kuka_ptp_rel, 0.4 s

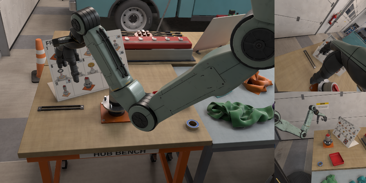R joints -16 32 110 -14 -106 15, 677 141 277, 0 0 -100, 99 -12 0, 106, tips 20 -8 149, 30 116 150, 8 120 150, -13 48 80. Torso joints 691. Camera -103 557 774, 58 -59 -56, -68 -73 7

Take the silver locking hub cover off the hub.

PTP_REL {A1 6.58, A2 -4.26, A3 5.52, A4 -3.06, A5 -2.19, A6 2.82}
GRIP(87.6)
SET_thumb({thumb_x 0.1, thumb_y 6.5, thumb_z -0.2})
SET_index({index_x 0.1, index_y -4.9, index_z -0.1})
SET_middle({middle_x -0.1, middle_y -5.9, middle_z 0.0})
